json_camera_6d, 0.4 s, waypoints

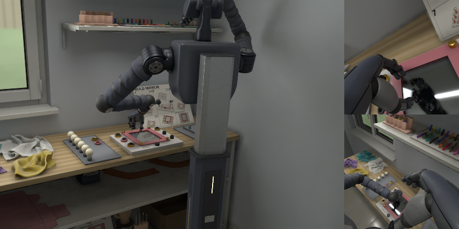R 100 -468 1757, -30 94 -16, -85 -19 49, 96, tips 15 -12 123, 21 106 124, 4 106 125, -13 107 122, -28 104 102. L -209 85 2031, -5 96 29, 75 22 -62, 47, tips 15 -15 125, 23 -77 126, 7 -78 125, -10 -40 66, -21 -39 59. Base. Camera 1503, 5 -96 -28
{"right": {"position": [0.100, -0.468, 1.757], "rotation": [-0.431, -0.289, -0.855, -0.850, -0.187, 0.492], "gripper": 0.096, "thumb": [0.015, -0.012, 0.123], "index": [0.021, 0.106, 0.124], "middle": [0.004, 0.106, 0.125], "ring": [-0.013, 0.107, 0.122], "little": [-0.028, 0.104, 0.102]}, "left": {"position": [-0.209, 0.085, 2.031], "rotation": [0.659, -0.185, 0.729, 0.751, 0.225, -0.621], "gripper": 0.047, "thumb": [0.015, -0.015, 0.125], "index": [0.023, -0.077, 0.126], "middle": [0.007, -0.078, 0.125], "ring": [-0.010, -0.040, 0.066], "little": [-0.021, -0.039, 0.059]}, "base": [0.000, 0.000, 0.000]}

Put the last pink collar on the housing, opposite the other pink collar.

{"right": {"position": [0.100, -0.468, 1.757], "rotation": [-0.432, -0.288, -0.855, -0.850, -0.186, 0.492], "gripper": 0.096, "thumb": [0.015, -0.012, 0.123], "index": [0.021, 0.106, 0.124], "middle": [0.004, 0.106, 0.125], "ring": [-0.013, 0.107, 0.122], "little": [-0.028, 0.104, 0.102]}, "left": {"position": [-0.350, 0.096, 1.972], "rotation": [0.395, -0.240, 0.887, 0.917, 0.156, -0.366], "gripper": 0.047, "thumb": [0.015, -0.015, 0.125], "index": [0.023, -0.077, 0.126], "middle": [0.007, -0.078, 0.125], "ring": [-0.010, -0.041, 0.066], "little": [-0.021, -0.039, 0.060]}, "base": [0.000, 0.000, 0.000]}
